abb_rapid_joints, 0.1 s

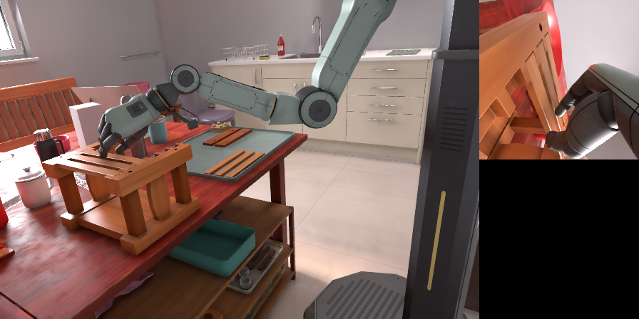R joints -48 21 92 13 -53 -67, 542 551 208, 69 23 -69, -18 97 14, 15, tips 18 32 148, 20 80 150, 8 53 79, -13 50 71. Torso joints 651. Base. Camera -258 901 469, 66 -66 -36, -73 -68 -9
MoveAbsJ [-48.2,21.4,92.5,13.3,-53.2,-67.3], vmax, fine, tool0;
g_MoveTo 15.4;
Set_thumb [18.2,32.0,148.4];
Set_index [20.2,80.4,150.2];
Set_middle [8.3,52.6,79.4];
Set_ring [-13.3,50.0,71.1];
Set_torso [650.7];
Set_base [0.0,0.0,0.0];

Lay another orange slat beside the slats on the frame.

MoveAbsJ [-48.2,21.6,92.5,13.2,-53.4,-67.2], vmax, fine, tool0;
g_MoveTo 17.1;
Set_thumb [18.3,31.8,148.4];
Set_index [19.8,83.8,150.7];
Set_middle [8.3,52.7,78.9];
Set_ring [-13.4,50.3,70.8];
Set_base [0.2,0.0,0.0];
